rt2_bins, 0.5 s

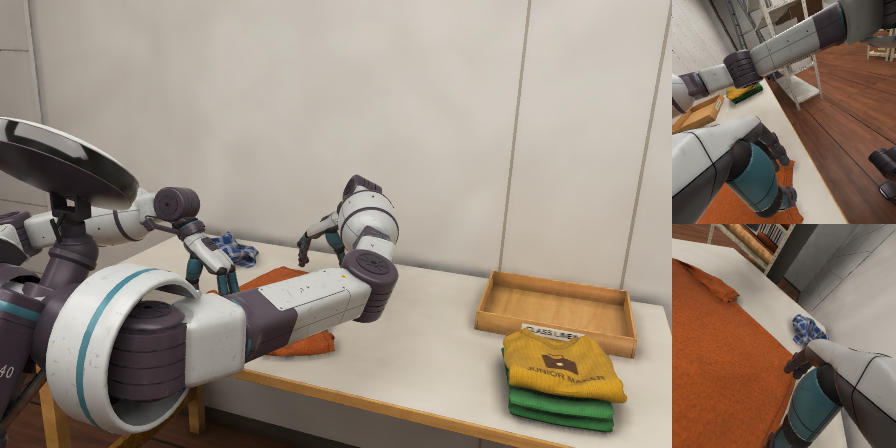R 974 -90 863, 13 -1 -99, 3 100 -1, 115, tips 22 -9 153, 30 126 155, 5 126 155. L 535 -8 891, -17 -1 -98, -3 100 0, 34, tips 22 -31 153, 30 -85 154, 6 -85 154. Base. Camera -501 -771 1487, 87 38 -30, 41 -91 3

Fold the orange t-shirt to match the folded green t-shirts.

0 127 105 134 129 128 117 77 128 142 129 128 114 128 128 115 128 141 95 129 129 118 135 181 128 128 128 128 128 128 128 128 128 128 128 128
